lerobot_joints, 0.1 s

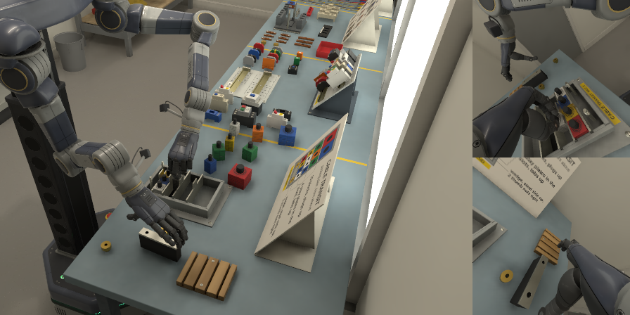R joints -15 16 38 107 -2 -83 -22, 480 -314 97, -1 -9 -100, 100 -10 0, 96, tips 15 -36 106, 21 130 107, 4 130 108, -12 131 105, -31 124 85. L joints 21 79 -112 85 107 -33 -40, 423 -57 76, 0 -4 -100, 1 100 -4, 6, tips 16 -35 124, 24 -56 126, 7 -57 125, -10 -43 56, -22 -42 51. Torso joints 638. Base. Camera 877 -953 960, -22 74 -63, 95 32 5
{"right_j1.pos": -15.3, "right_j2.pos": 15.8, "right_j3.pos": 38.2, "right_j4.pos": 106.5, "right_j5.pos": -2.0, "right_j6.pos": -82.5, "right_j7.pos": -21.6, "right_grip.pos": 100, "right_thumb_x.pos": 14.9, "right_thumb_y.pos": -36.1, "right_thumb_z.pos": 105.8, "right_index_x.pos": 20.9, "right_index_y.pos": 129.6, "right_index_z.pos": 107.0, "right_middle_x.pos": 4.0, "right_middle_y.pos": 130.4, "right_middle_z.pos": 108.4, "right_ring_x.pos": -12.4, "right_ring_y.pos": 131.0, "right_ring_z.pos": 104.9, "right_little_x.pos": -30.7, "right_little_y.pos": 123.9, "right_little_z.pos": 84.8, "left_j1.pos": 20.5, "left_j2.pos": 79.3, "left_j3.pos": -111.8, "left_j4.pos": 84.8, "left_j5.pos": 106.6, "left_j6.pos": -33.1, "left_j7.pos": -39.8, "left_grip.pos": 6, "left_thumb_x.pos": 15.7, "left_thumb_y.pos": -35.3, "left_thumb_z.pos": 123.9, "left_index_x.pos": 23.9, "left_index_y.pos": -55.7, "left_index_z.pos": 125.6, "left_middle_x.pos": 6.7, "left_middle_y.pos": -57.3, "left_middle_z.pos": 125.5, "left_ring_x.pos": -10.1, "left_ring_y.pos": -43.2, "left_ring_z.pos": 55.9, "left_little_x.pos": -21.9, "left_little_y.pos": -41.8, "left_little_z.pos": 51.3, "t1.pos": 638.1, "forward.pos": 0.0, "left.pos": 0.0, "turn_left.pos": 0.0}

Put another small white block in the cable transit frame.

{"right_j1.pos": -15.3, "right_j2.pos": 15.8, "right_j3.pos": 38.2, "right_j4.pos": 106.5, "right_j5.pos": -2.0, "right_j6.pos": -82.5, "right_j7.pos": -21.6, "right_grip.pos": 100, "right_thumb_x.pos": 15.0, "right_thumb_y.pos": -35.6, "right_thumb_z.pos": 106.5, "right_index_x.pos": 20.8, "right_index_y.pos": 129.5, "right_index_z.pos": 107.1, "right_middle_x.pos": 4.0, "right_middle_y.pos": 130.2, "right_middle_z.pos": 108.1, "right_ring_x.pos": -12.3, "right_ring_y.pos": 131.2, "right_ring_z.pos": 104.8, "right_little_x.pos": -30.8, "right_little_y.pos": 124.5, "right_little_z.pos": 84.1, "left_j1.pos": 20.6, "left_j2.pos": 79.5, "left_j3.pos": -111.7, "left_j4.pos": 85.0, "left_j5.pos": 106.6, "left_j6.pos": -33.1, "left_j7.pos": -39.5, "left_grip.pos": 8, "left_thumb_x.pos": 15.7, "left_thumb_y.pos": -33.3, "left_thumb_z.pos": 123.9, "left_index_x.pos": 23.9, "left_index_y.pos": -57.7, "left_index_z.pos": 125.6, "left_middle_x.pos": 6.8, "left_middle_y.pos": -59.3, "left_middle_z.pos": 125.5, "left_ring_x.pos": -10.4, "left_ring_y.pos": -42.7, "left_ring_z.pos": 56.0, "left_little_x.pos": -21.2, "left_little_y.pos": -41.0, "left_little_z.pos": 51.9, "t1.pos": 638.0, "forward.pos": 0.0, "left.pos": -0.1, "turn_left.pos": 0.0}
